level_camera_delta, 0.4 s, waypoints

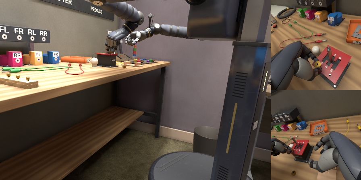R -35 -12 1230, -33 58 -75, -92 -1 40, 17, tips 15 24 125, 15 69 126, 6 43 74, -10 41 66, -21 39 59. L -131 41 1089, -21 94 27, 81 1 59, 6, tips 15 -32 124, 15 -61 125, 7 -45 62, -10 -42 56, -22 -42 51. Base. Camera 882, 1 22 97, 100 -7 0

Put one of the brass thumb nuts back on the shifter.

R500500500500500500501t500500500i500500500m500500500r500500500l500500500 L501500500500533499494t501487496i502514495m500500500r500500500l501500500 B500500500
